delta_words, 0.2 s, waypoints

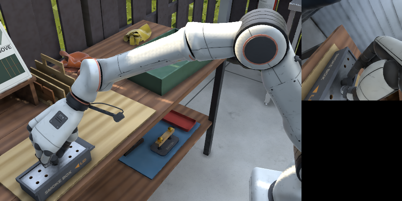R -286 663 597, -33 92 20, -56 -2 -83, 10, tips 22 42 177, 22 83 178, 9 64 89, -14 60 80, -31 60 72. Camera 750, 0 60 80, 100 0 0

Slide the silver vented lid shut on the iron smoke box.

R left 1 up 1 near 1 tipaway 0 close 10t501512497i502491497m500499501r500501500l501500500
